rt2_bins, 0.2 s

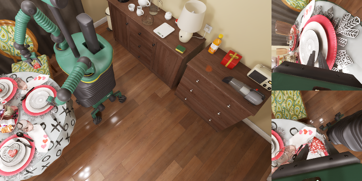R 349 -233 202, 0 0 -100, -91 40 0, 62. L 484 19 0, 39 -68 -62, -31 54 -79, 15. Base. Camera 317 1046 1436, -32 -33 -89, -72 69 0

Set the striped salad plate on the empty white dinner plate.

0 128 128 128 128 128 128 111 122 139 136 128 128 128 221 128 128 128
